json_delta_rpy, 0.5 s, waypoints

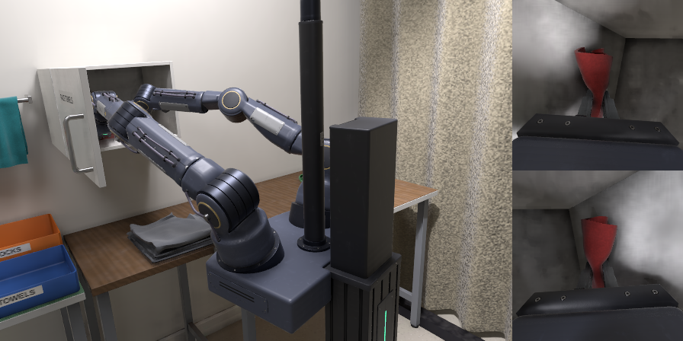R 809 -22 421, 80 -18 -57, -56 13 -82, 17. L 839 111 422, 80 -19 -57, 55 -13 82, 17. Base. Camera -545 752 665, 66 -70 -28, -74 -67 -6

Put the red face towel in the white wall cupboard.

{"right": {"position": {"x": 4.7, "y": -1.5, "z": 10.8}, "rotation": {"roll": 0.7, "pitch": 2.0, "yaw": -0.1}, "grip": 0.53}, "left": {"position": {"x": 5.1, "y": -0.8, "z": 10.9}, "rotation": {"roll": 0.1, "pitch": 1.9, "yaw": 0.5}, "grip": 0.52}}
